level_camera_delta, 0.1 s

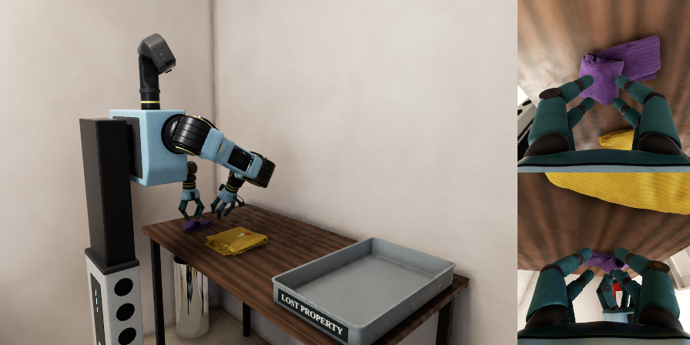R -172 466 1513, -41 87 29, -58 0 -82, 30, tips 18 -23 131, 19 23 131, -19 23 131, -19 -23 131. L -308 499 1566, 5 100 2, 88 -5 47, 28, tips 19 22 131, 19 -22 131, -19 -22 131, -19 22 131. Base. Camera 562, 0 18 98, 100 0 0

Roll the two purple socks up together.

R500500500500500500499t500500500i500500500r500500500 L499500499501502500516t500512500i500487500m500488500r500512500
